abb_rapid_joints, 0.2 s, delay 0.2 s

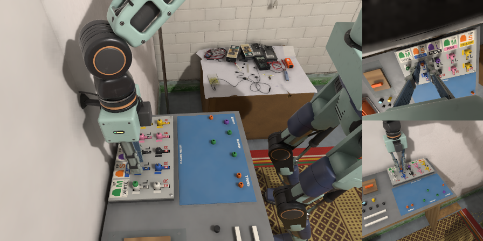R joints -27 57 3 70 -3 53 21, 576 294 46, 0 -1 -100, 16 -99 1, 19. Torso joints 407. Base. Camera 416 611 514, 11 -69 -72, -99 -13 -4
MoveAbsJ [-27.0,56.8,2.6,70.2,-3.2,53.0,21.5], vmax, fine, tool0;
g_MoveTo 19.1;
Set_torso [406.9];
Set_base [0.0,0.0,0.0];

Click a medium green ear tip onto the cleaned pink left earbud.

MoveAbsJ [-26.8,51.4,2.6,77.6,-3.1,51.1,21.5], vmax, fine, tool0;
